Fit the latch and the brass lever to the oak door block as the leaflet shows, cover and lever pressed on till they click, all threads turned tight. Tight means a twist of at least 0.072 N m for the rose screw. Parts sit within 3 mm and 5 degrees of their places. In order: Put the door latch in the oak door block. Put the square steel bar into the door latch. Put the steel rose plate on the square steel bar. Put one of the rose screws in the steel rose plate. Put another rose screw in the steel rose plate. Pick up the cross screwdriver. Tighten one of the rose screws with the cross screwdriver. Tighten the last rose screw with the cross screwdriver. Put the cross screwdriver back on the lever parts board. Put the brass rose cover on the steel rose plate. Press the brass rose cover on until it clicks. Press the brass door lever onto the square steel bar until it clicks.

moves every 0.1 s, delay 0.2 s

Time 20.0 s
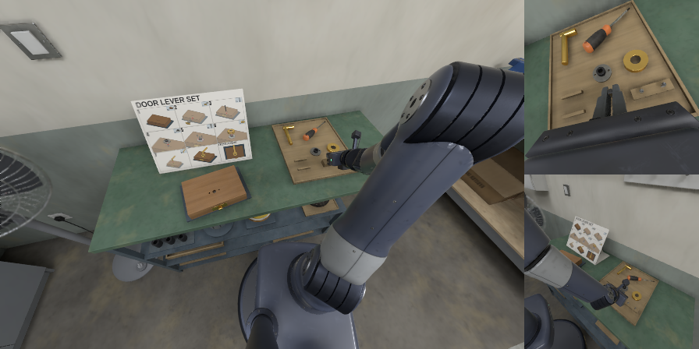C555 R573646377487569571598500518007e560534296

R494473498
R476473494500499500500
R456477489
R444484486500498501500
R441491485500497501500
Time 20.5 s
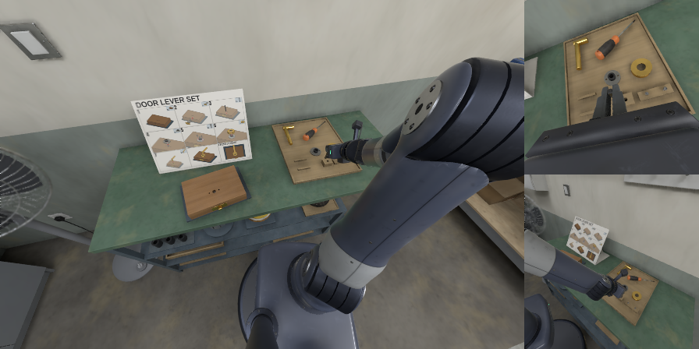C555 R566634375486569571598500519007e553529286

R442495484501497500500
R441495483501497500500
R441495483501496500500
R440494482501496499500
R442494481500496499500
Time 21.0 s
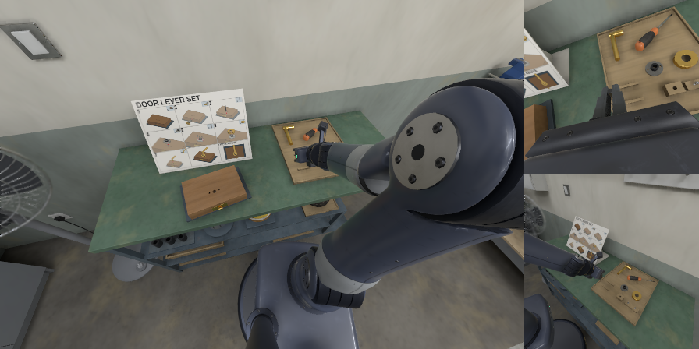C555 R534629367484569571597499523007e541525272

R441495480500496500500
R442496479500495500500
R441496478500495501500
R442496477500495501500
R442497476499496500500
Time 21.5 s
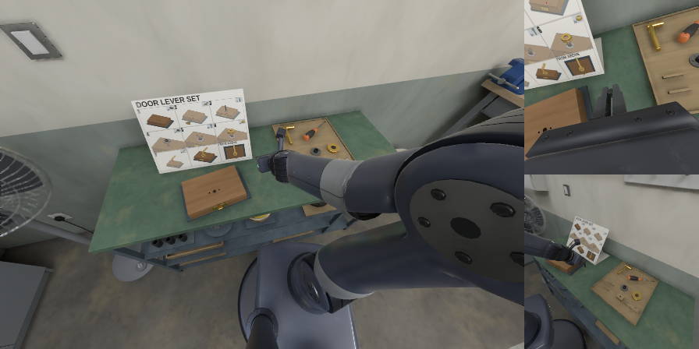C555 R502626356480568570595497530007e539524264

R443497476499496500500
R443497475499495501500
R444498475498495502500
R447501476
R458508482499498501500
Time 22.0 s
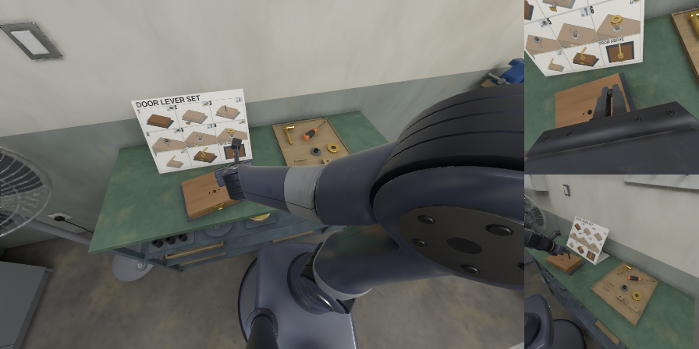C555 R471624343474569568593498537007e534525266

R471515488500498501500
R486515494500498501500
R496512498
R501507500
R501503500
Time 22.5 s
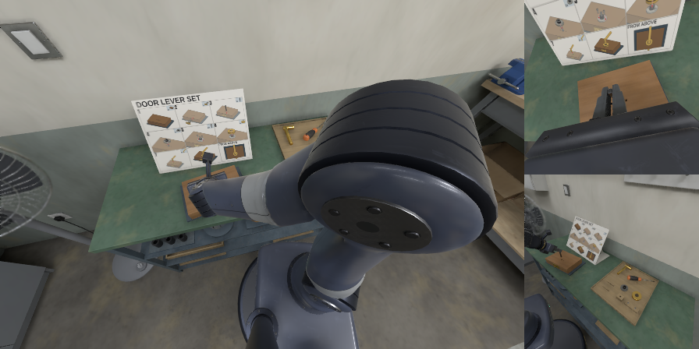C555 R454630335471569567591499541007e522527271

R501501500
hold
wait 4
R502499500
hold
hold
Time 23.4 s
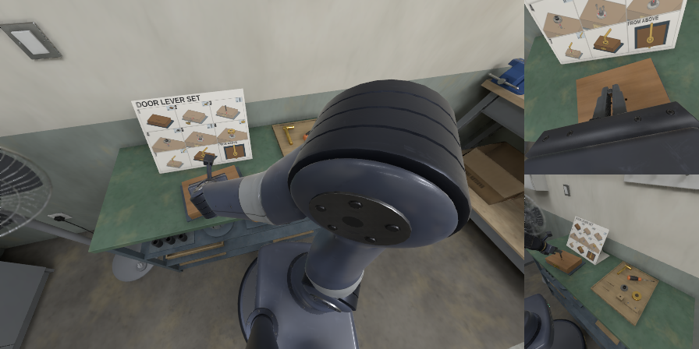C555 R454632335471569566591499541007e520527272

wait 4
R501500500
R501501500
R501502499499500500500
R502503499
R502503499
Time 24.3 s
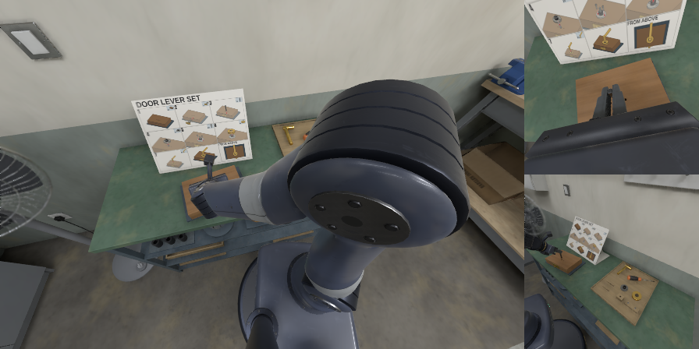C555 R454632335471569566591499541007e520527272

R501504499
R501505500
R501505500
R501504500
R501504500
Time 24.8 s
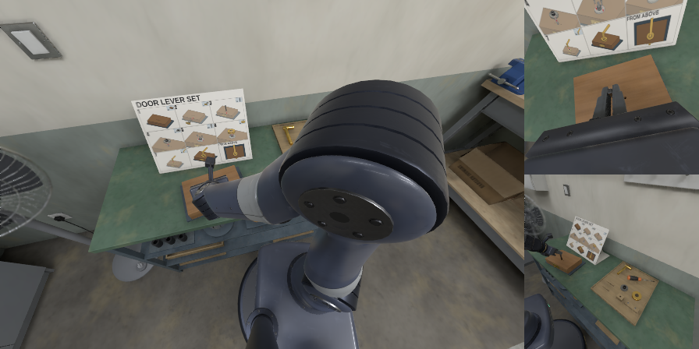C555 R455635335471569566591499541007e519528272

R501505500
R501505500
R501504500
R501504500
R501505500
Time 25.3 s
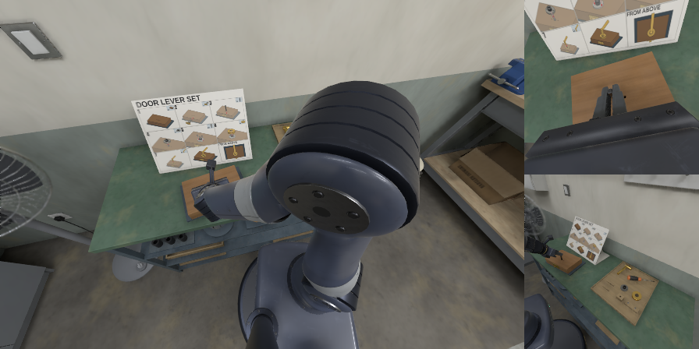C555 R455637335471570566591500541007e516528274

R501505500
R501504500
R501504500
R501505500
R501505499
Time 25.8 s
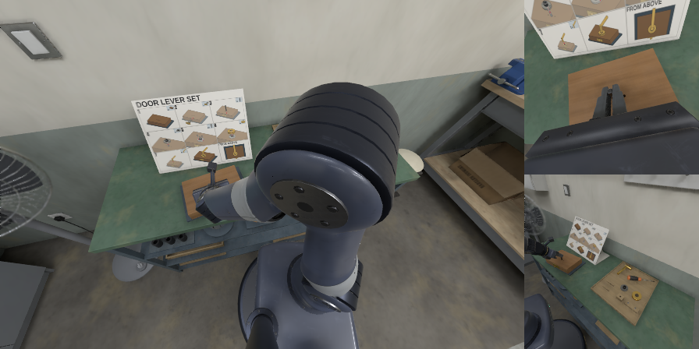C555 R455640335471569566591500541007e514529275

R501504499
R501504500
R501505500
R501505500
R501505500
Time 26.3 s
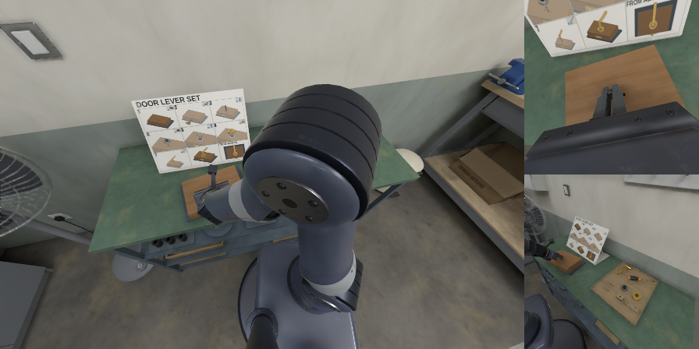C555 R455643335471569566591500541007e511530276

R501505500
R501503500
R501499500
hold
hold
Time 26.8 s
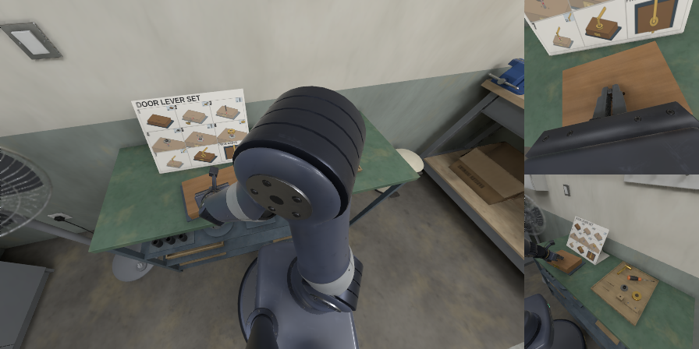C555 R454645335471569566591500541007e509531278

hold
hold
hold
R501500499500500500515
hold
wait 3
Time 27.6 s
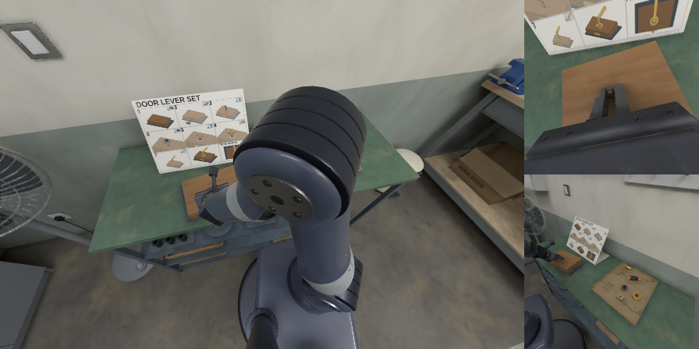C555 R455645335471570566591499541019e509531277

hold
hold
hold
R503494495
R505489490500500500522
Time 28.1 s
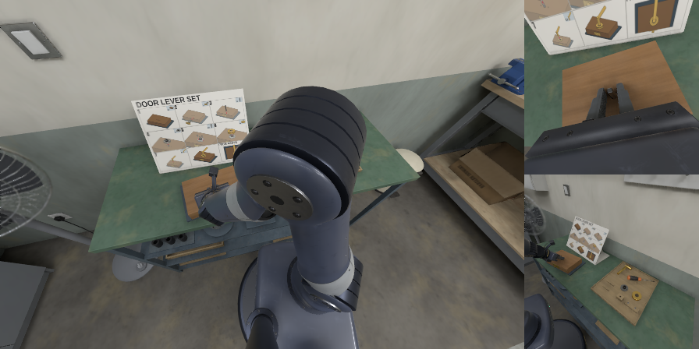C555 R455645335471570566591499541022e509531277

R508484485
R513481485
R529481494498501500500
R544484507497503499500
R553489519497504499500
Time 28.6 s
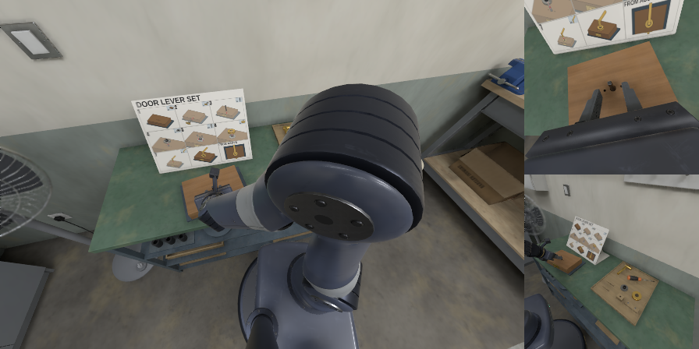C555 R458639329471570566591499541043e518528272

R554495526498504499500
R554499530498504499500
R554502532498505498500
R554503533499505498500
R554503533499505499500
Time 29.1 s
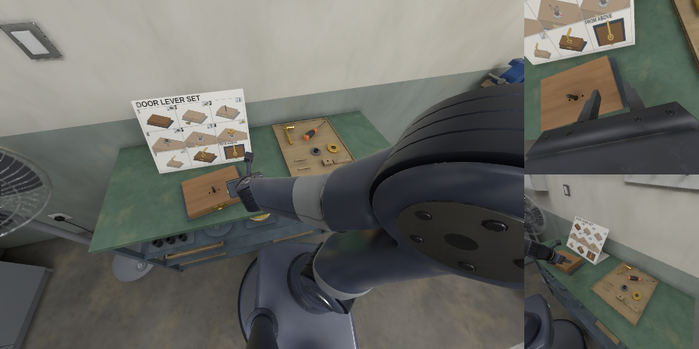C555 R484634339476573564594500535044e535524266

R553504532500505499500
R554504532500505499500
R554505531500504499500
R554505531501504499500
R553506531501504499500
